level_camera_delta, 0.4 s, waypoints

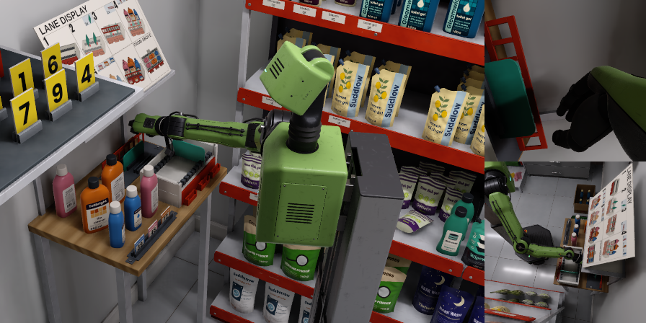R -265 1145 1754, -15 67 73, -96 -28 5, 21, tips 15 29 124, 23 65 126, 6 65 125, -10 40 66. Base. Camera 2125, 4 58 81, 100 -7 0

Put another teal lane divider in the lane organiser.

R479516493476537490501t500500500m500500501r500500500 B500500500
